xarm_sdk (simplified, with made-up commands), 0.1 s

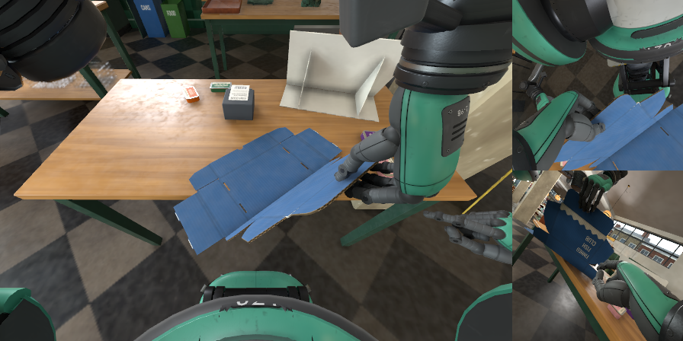R 250 -403 881, 43 47 -77, 53 56 64, 0, tips 33 78 95, 29 110 121, 5 40 64, -10 37 58, -22 37 55. L 272 -128 1058, 34 20 -92, 79 47 40, 0, tips 16 -41 125, 22 -54 125, 3 -52 126, -13 -51 121, -27 -49 109. Base. Head 0 46. Camera 143 0 1262, 58 0 -81, 0 -100 0
right.set_servo_cartesian([250.2, -403.1, 881.4, 140.5, -0.4, 136.6])
right.set_gripper_position(0)
right.move_thumb(33.1, 77.6, 94.8)
right.move_index(28.8, 109.7, 121.3)
right.move_middle(5.2, 40.3, 64.1)
right.move_ring(-9.7, 37.2, 58.4)
right.move_little(-21.7, 37.0, 54.7)
left.set_servo_cartesian([272.3, -127.6, 1058.1, 156.4, 0.0, 120.6])
left.set_gripper_position(0)
left.move_thumb(15.6, -40.6, 124.7)
left.move_index(21.7, -53.6, 124.8)
left.move_middle(3.4, -52.3, 125.9)
left.move_ring(-13.0, -51.1, 121.2)
left.move_little(-27.4, -49.5, 109.3)
base.move(0.0, 0.0, 0.0)
head.move(-0.1, 45.9)

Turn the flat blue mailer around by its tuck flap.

right.set_servo_cartesian([250.4, -403.2, 881.4, 140.5, -0.4, 136.6])
right.move_thumb(33.2, 77.8, 95.0)
right.move_index(28.9, 109.9, 121.3)
right.move_middle(5.3, 39.9, 64.0)
right.move_ring(-9.8, 37.3, 58.3)
right.move_little(-21.5, 37.1, 54.6)
left.set_servo_cartesian([287.0, -154.8, 1062.9, 158.7, 0.6, 134.6])
left.move_thumb(17.3, -62.9, 115.3)
left.move_index(20.5, -42.8, 120.1)
left.move_middle(4.3, -44.7, 122.1)
left.move_ring(-12.5, -48.6, 120.0)
left.move_little(-27.0, -48.7, 109.0)
base.move(0.1, 0.0, 0.0)
